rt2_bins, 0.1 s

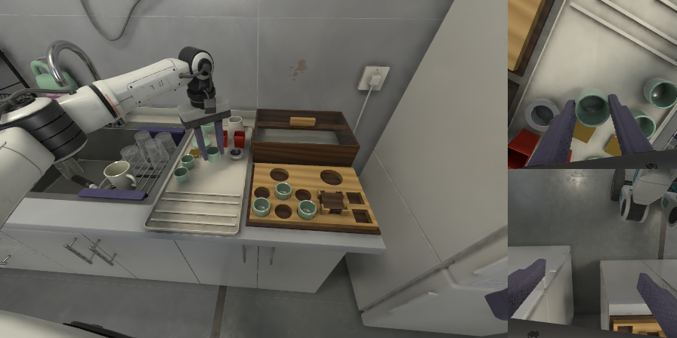R 270 -320 1000, 0 0 -100, 0 100 0, 128. L 589 259 881, 1 0 -100, -72 70 0, 45. Base. Camera 150 20 1272, 70 17 -69, 23 -97 0

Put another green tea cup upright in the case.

0 128 128 128 128 128 128 0 124 110 129 128 128 129 185 128 128 128
